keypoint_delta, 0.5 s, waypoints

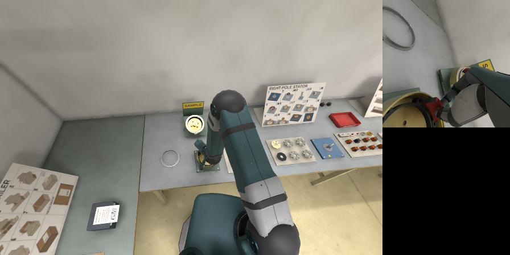R 68 876 452, 21 93 30, -62 -11 77, 0, tips 16 37 124, 16 56 125, 7 45 63. Base. Head 14 55. Camera 1758, 0 82 57, 100 0 0

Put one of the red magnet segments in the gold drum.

R497504492508493516500490520t499507498i501494498m500500500 B500500500
